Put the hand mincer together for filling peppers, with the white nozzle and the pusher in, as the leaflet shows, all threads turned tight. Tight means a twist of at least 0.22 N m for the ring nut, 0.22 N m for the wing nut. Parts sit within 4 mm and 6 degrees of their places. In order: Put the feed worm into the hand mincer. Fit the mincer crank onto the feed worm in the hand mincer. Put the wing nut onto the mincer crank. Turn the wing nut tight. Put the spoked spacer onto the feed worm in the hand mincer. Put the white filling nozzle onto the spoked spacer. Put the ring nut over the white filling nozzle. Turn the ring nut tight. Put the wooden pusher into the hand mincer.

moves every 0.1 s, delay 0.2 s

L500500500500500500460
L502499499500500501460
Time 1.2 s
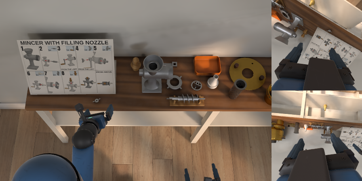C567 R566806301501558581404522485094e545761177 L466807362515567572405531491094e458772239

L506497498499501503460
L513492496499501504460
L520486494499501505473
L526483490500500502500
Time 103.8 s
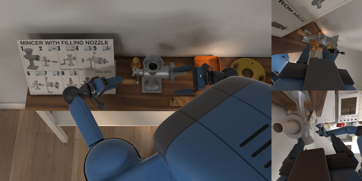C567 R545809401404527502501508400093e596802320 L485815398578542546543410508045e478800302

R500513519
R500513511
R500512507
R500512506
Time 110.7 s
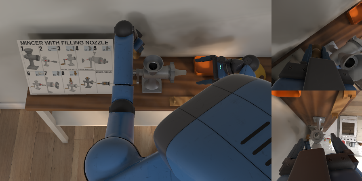C567 R573813411417554511504525403094e601796329 L506807439524594524571500429032e490772348

R500476500e500480501 L500476499e500480500
R500478500e500480500 L500478500e500480500
R500480500e500480500 L500480500e500480500
R500480500e500480500 L500480500e500480500
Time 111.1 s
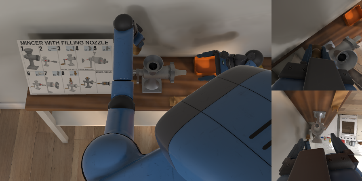C567 R573804411417554511504525403094e601787329 L506798439524594524571500429032e490763348

R500481500e500480500 L500481500e500481499
R500482499e500480500 L500481500e500481499
R500482499e500480499 L500482499e500481499
R500486500e500480499 L500486499e500482498
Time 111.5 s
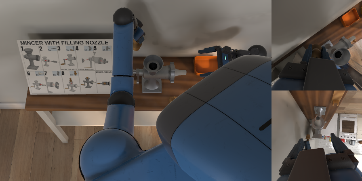C567 R573796411417554511504525403094e601779329 L506789439524594524571500429032e490754348

Re500488499
hold
hold
R500498500 L500498501
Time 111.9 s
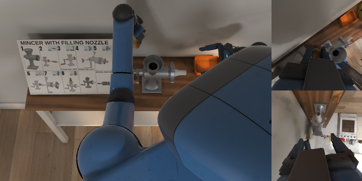C567 R573792411417554511504525403094e601773329 L506786439524594524571500429032e490750347

hold
L501498499500499500500
L504495494500496500500
L509492489501493501500
